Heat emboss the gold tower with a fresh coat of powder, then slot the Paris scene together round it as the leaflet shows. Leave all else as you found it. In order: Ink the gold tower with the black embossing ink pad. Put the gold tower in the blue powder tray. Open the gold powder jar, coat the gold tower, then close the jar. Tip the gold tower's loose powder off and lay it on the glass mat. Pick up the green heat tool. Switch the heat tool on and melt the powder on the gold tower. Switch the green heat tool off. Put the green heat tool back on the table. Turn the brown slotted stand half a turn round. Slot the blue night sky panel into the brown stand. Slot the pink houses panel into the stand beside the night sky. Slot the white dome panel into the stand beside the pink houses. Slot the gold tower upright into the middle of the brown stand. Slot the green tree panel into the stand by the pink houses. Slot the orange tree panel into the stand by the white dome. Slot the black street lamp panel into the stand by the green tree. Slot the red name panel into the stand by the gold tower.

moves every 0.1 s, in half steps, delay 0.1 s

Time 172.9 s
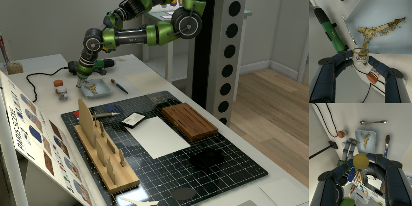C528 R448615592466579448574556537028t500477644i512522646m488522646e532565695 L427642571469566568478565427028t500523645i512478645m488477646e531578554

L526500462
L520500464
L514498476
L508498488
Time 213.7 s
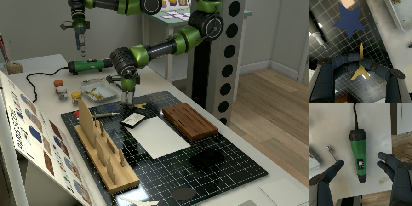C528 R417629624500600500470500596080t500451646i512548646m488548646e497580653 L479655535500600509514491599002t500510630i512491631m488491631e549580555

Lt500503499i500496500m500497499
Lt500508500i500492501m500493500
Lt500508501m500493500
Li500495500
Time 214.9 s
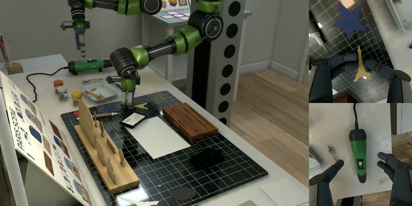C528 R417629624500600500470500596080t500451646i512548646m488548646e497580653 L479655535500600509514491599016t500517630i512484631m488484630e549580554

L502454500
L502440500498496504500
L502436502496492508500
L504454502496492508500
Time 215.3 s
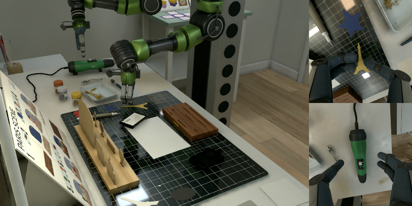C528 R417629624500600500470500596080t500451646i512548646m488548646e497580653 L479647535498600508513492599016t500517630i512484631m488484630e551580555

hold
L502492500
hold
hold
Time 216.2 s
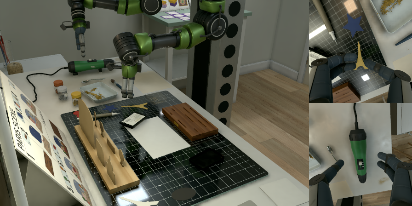C528 R417629624500600500470500596080t500451646i512548646m488548646e497580653 L478643535495600506512495599016t500517630i512484631m488484630e554580557

L436520521488554514500
L432522523486560514500
L432522523488560512500
L442528521490552510500
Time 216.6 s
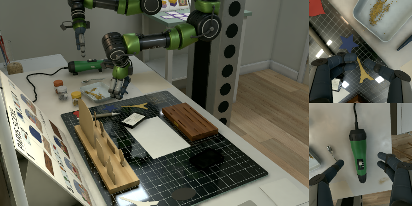C528 R417629624500600500470500596080t500451646i512548646m488548646e497580653 L468646538489599501541503591016t500517630i512484631m488484630e546580554

L454532520492540506500
L468534518496526504500
L476530516498516502500
L480518516500512500500
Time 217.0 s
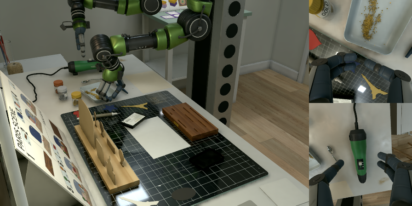C528 R417629624500600500470500596080t500451646i512548646m488548646e497580653 L459652542485599500563510577016t500517630i512484631m488484630e538579552

L482508520500512498500
L480502522500512496500
L480500522502512496500
L478498522502514496500
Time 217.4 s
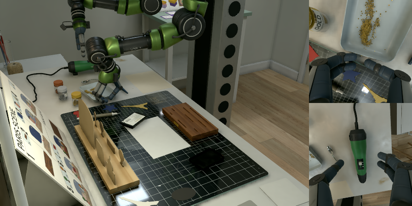C528 R417629624500600500470500596080t500451646i512548646m488548646e497580653 L455654545486599501569509572016t500517630i512484631m488484630e533578551

L478498522502514496500
L482498520500512496500
L486494516500510496500
L494480508500506502500
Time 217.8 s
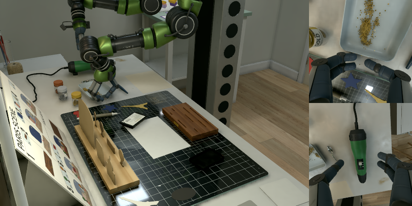C528 R417629624500600500470500596080t500451646i512548646m488548646e497580653 L451654549489599503575507566016t500517630i512484631m488484630e527577551

L500462502498502508500
L508438496496494522500
L510418494496486534500
L514412496496484534500
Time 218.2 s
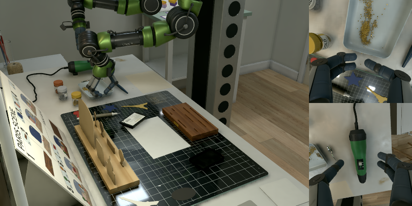C528 R417629624500600500470500596080t500451646i512548646m488548646e497580653 L450649550485599502575511565016t500517630i512484631m488484630e529577552

L510418498498486528500
L506446498500492516500
L502474498
hold
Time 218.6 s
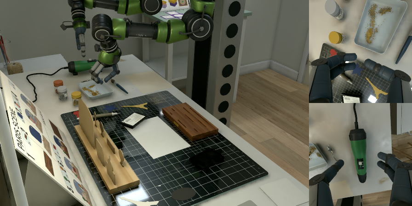C528 R417629624500600500470500596080t500451646i512548646m488548646e497580653 L451635549468595498567524570016t500517630i512484631m488484630e542580554

hold
hold
Lt500501500
Lt500507506i500493506m500494506
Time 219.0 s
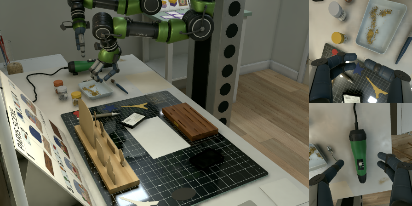C528 R417629624500600500470500596080t500451646i512548646m488548646e497580653 L451634549467595498566524571016t500517630i512484631m488484630e542580554

Lt500525516i500476516m500476516
Lt500545517i500460517m500461517
Lt500547510i500454510m500454510
hold
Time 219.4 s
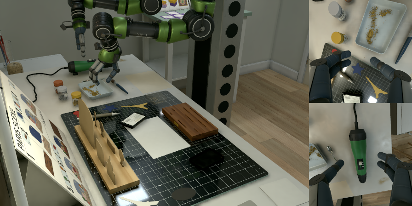C528 R417629624500600500470500596080t500451646i512548646m488548646e497580653 L451634549467595498566524571059t500540645i512463646m488463645e542580554

Lt500517498i500482499m500482499
Lt500508498i500490498m500490498
Lt500504499
R502504500 Lm500496499
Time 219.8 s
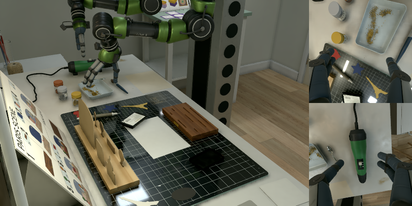C528 R417629624500600500470500596080t500451646i512548646m488548646e497580653 L451634549467595498566524571126t500573646i512429648m488430648e542580554

R502524498
R502548496
R502568496
R502574496
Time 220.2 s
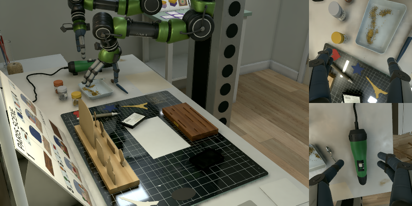C528 R417633623500600500470500596080t500451646i512548646m488548646e497580653 L451634549467595498566524571126t500575646i512426647m488426646e542580554

R502566498
R502554498t500504500i500495500m500495500
R502536500t500505500
R502524500i500495500m500495500
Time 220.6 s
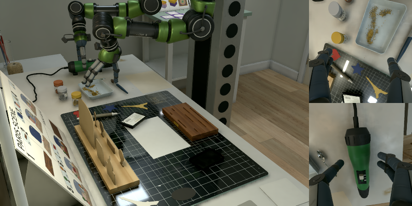C528 R417645623500600500470500596079t500452646i512547646m488547646e497580653 L451634549467595498566524571126t500575646i512426647m488426646e542580554

Rt500505500i500495500m500495500
Rt500505500i500495500m500495500
Rt500505500i500495500m500495500
Rt500505500i500495500m500495500
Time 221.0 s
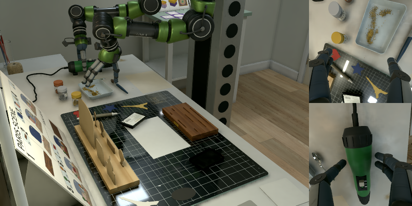C528 R417648623500600500470500596066t500458646i512541646m488541646e497580653 L451634549467595498566524571126t500575646i512426647m488426646e542580554

Rt500505500i500495500m500495500
Rt500505500i500495500m500495500 L502498500
Rt500505500i500495500m500495500 L504496498496502502500
Rt500505500i500495500m500495500 L508492494490504502500t500496500i500504500m500505500
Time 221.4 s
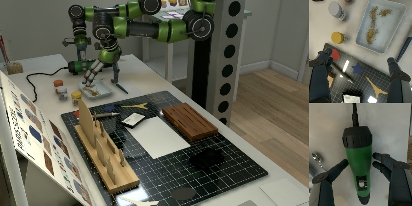C528 R417648623500600500470500596055t500464646i512536646m488536646e497580653 L451634549467595498566524571126t500575646i512426647m488426646e542580554

Rt500505500i500495500m500495500 L514486490480508504500t500488500i500512500m500512500
Rt500505500i500495500m500495500 L520480484470512506500m500512500
Rt500500499i500500501m500495500 L526474480462516508500t500489500i500510500m500511500
Rt500499500m500495500 L530470476458518510500t500489500i500510500m500511500
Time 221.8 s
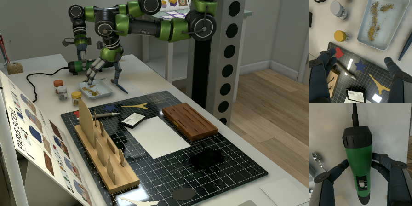C528 R417648623500600500470500596046t500468646i512532647m488530646e497580653 L453633547465593490569532565112t500566646i512437647m488437647e545580555

R502496500t500507498i500495499m500496499 L532468474456520508500t500489500i500511500m500511500
R500488500t500520495i500486496m500489497 L532470474454522506500t500490500i500510500m500511500
R500470498t500530489i500478493m500481494 L530470474454522504500t500490500i500509500m500504500
R496448498t500531488i500476493m500477493 L530470474454522502500t500496500i500504500m500505500
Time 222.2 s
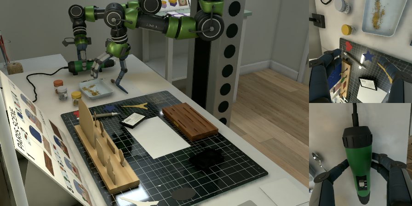C528 R417648623500600500470500596044t500469645i512531647m488529647e497580653 L458627542459587471573550546087t500553646i512448647m488449647e553580556

R490420492m500476492 L530468474454520500500t500496500i500504500m500504500
R486398486498500502500i500475493 L532468474452520500500t500497500
R486390466496496508500 L532468472452520500500t500488499i500509500m500510500
R495394446492494514500 L532470472454520502500t500497500i500502500m500503500
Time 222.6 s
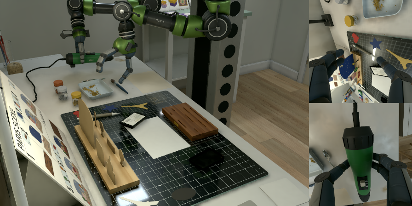C528 R416636622499600500470500596042t500471644i512531646m488529646e496580653 L462622537454576454578559521077t500547646i512453647m488454647e560580556

R509410418490492520500 L532470472454520504500t500502500i500499500m500499500
R523422398486490526500 L532470472454522504500
R531432384484488530500 L534470472454522504500
R535434380482486532500 L532470472454522504500
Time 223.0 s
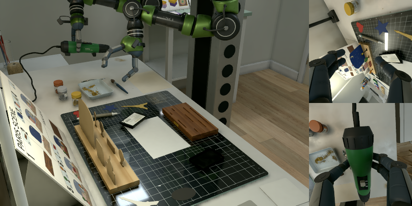C528 R415620609489599494466502594042t500471644i512531646m488529646e498580653 L467616532447561442578562494072t500545646i512455647m488456647e569579553

R535436380482486532500 L532472472454522506500
R537438380482486530500 L532472472454522506500
R535438380482486530500 L532472472454522506500
R535438378482486532500 L532470472454520504500
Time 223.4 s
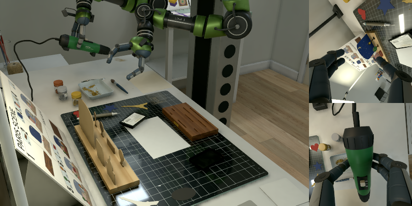C528 R421609588472594483458504591042t500471644i512531646m488529646e502580655 L473611527437543435574558467075t500546646i512454647m488455647e579576550

R537442378482486532500 L532470470454520504500
R541450378482486532500 L532472472454520506500
R545464378482486532500 L526476480452522506500
R551478376482486532500 L518480492452522506500
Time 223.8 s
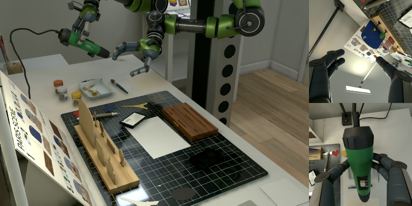C528 R427600567457585471450504587042t500471644i512531646m488529646e502580655 L478606522428524435567547443075t500546646i512454647m488455647e588572546

R555490375482486532500t500528490 L504486508454522506500
R557496375480486532500 L490492522454522504500
R559500375482486532500 L480498534454522504500
R559502375482486530500 L476500540454522504500
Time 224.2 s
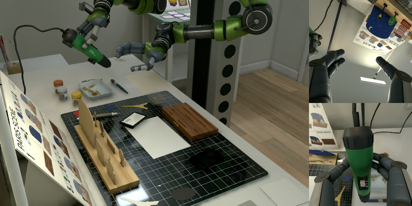C528 R436597545444573459443503582042t500471644i512531646m488529646e500580653 L479602522419504441557530424075t500546646i512454647m488455647e592570543

R559500373486488526500 L474500544456522506500
R557500377488490520500 L472500546458520506500
R551498388492494514500 L468498542464516504500
R543498408 L466496536472512502500
